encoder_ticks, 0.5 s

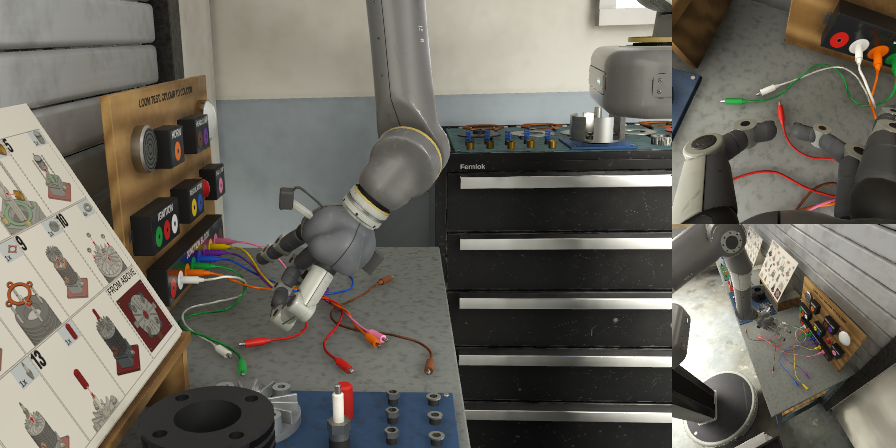R joints -11 61 17 122 39 -55 75, 580 208 49, 65 10 -75, 29 -95 12, 17, tips 0 -21 158, 30 123 159, 0 19 160, -30 125 157. Torso joints 901. Base. Camera 275 1131 411, 22 -94 -24, -97 -22 -3
1924,2745,2236,3436,2488,1417,2903,17,0,-21,158,30,123,159,0,19,160,-30,125,157,901,0,0,2048

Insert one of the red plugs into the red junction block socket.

1921,2789,2230,3366,2478,1445,2888,16,0,-21,158,30,125,157,0,19,160,-30,125,157,901,0,0,2048
